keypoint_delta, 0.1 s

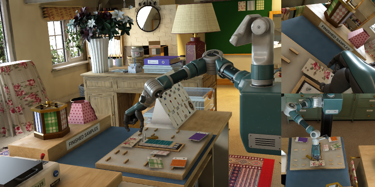R -60 504 1536, 0 100 0, -93 0 37, 30, tips 15 16 124, 15 77 125, 6 44 75, -10 40 66, -22 39 59. Camera 597, -1 21 98, 100 6 0

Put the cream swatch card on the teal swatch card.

R486522506495500503503500500t500500500i500500500m500500500r500500500l500500500
